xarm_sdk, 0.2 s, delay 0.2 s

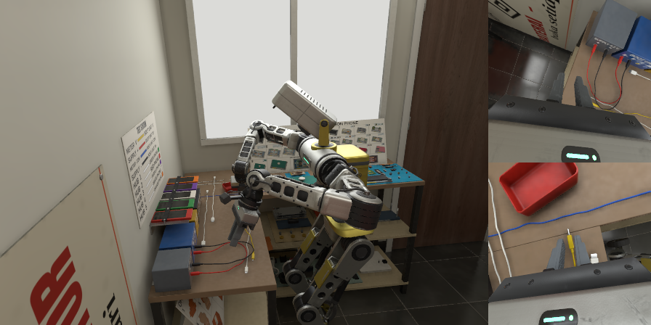R 375 -302 39, -2 -48 -88, -100 4 0, 19. L 447 370 206, 43 6 -90, 14 -99 0, 21. Base. Camera 448 1152 740, -6 -94 -34, -99 8 -6
right.set_servo_cartesian([374.9, -301.5, 38.9, 179.7, -28.7, -92.1])
right.set_gripper_position(149)
left.set_servo_cartesian([447.0, 370.0, 205.7, 179.8, -25.7, 8.2])
left.set_gripper_position(159)
base.move(0.0, 0.0, 0.0)

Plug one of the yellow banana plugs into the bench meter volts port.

right.set_servo_cartesian([375.1, -301.8, 16.8, 179.8, -28.6, -92.5])
left.set_servo_cartesian([447.3, 369.9, 205.6, 179.8, -25.6, 8.2])
base.move(0.2, 0.0, 0.0)
